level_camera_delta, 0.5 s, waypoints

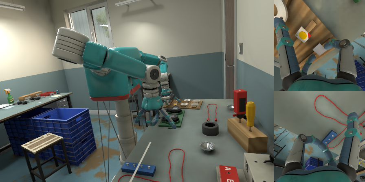R 33 302 646, -2 100 -1, -53 -1 -85, 0, tips 0 -6 110, 86 0 116, 0 5 110, -86 0 116. L 197 432 1284, 8 100 -5, -47 0 -88, 35, tips 0 24 111, 94 0 110, 0 -24 111, -96 0 108. Base. Camera 453, -3 23 97, 99 13 0

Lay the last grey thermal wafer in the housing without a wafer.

R500500500500500500501t500502500i500500500m500498499r501500500 L500505499500500500490t500495500i502500498m500505500r500500500 B500500500
